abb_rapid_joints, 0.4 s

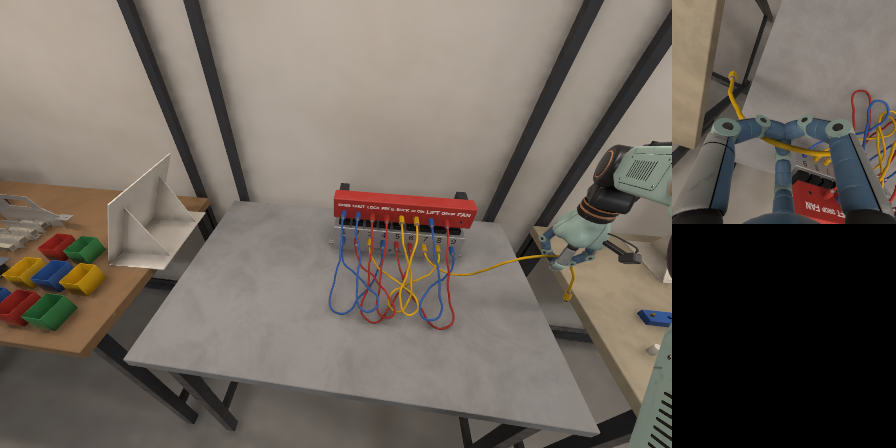R joints 22 34 73 2 67 -110, 543 -223 1073, 1 -1 -100, 5 100 0, 0, tips 0 -6 132, 4 3 132, -6 2 132. Torso joints 305. Base. Camera 53 222 1565, 75 11 -66, 14 -99 0
MoveAbsJ [22.5,33.6,73.4,2.2,67.3,-110.3], vmax, fine, tool0;
g_MoveTo 0.0;
Set_thumb [0.0,-5.6,131.8];
Set_index [4.3,3.3,132.3];
Set_middle [-6.4,2.4,131.9];
Set_torso [304.7];
Set_base [0.0,0.0,0.0];

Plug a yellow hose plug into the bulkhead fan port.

MoveAbsJ [16.8,29.5,80.8,1.6,63.6,-114.4], vmax, fine, tool0;
g_MoveTo 20.0;
Set_thumb [0.0,12.5,115.7];
Set_index [-19.9,-11.4,105.4];
Set_middle [17.5,-9.7,107.8];
